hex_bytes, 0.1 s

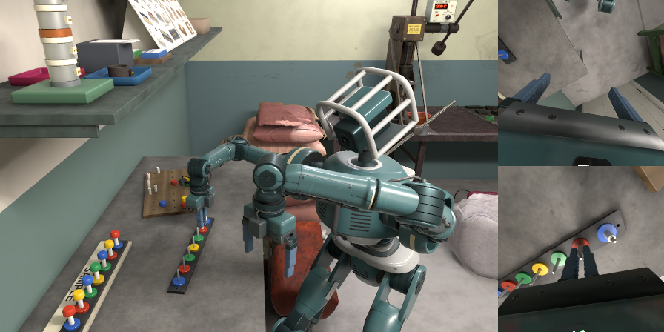R -168 709 1145, 0 100 1, 43 -1 90, 11. L 40 520 691, 0 100 0, 70 0 -72, 110. Base. Camera 752, 0 40 92, 100 0 0

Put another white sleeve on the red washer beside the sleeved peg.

801800806800800800CFC800800800800800800000800800800
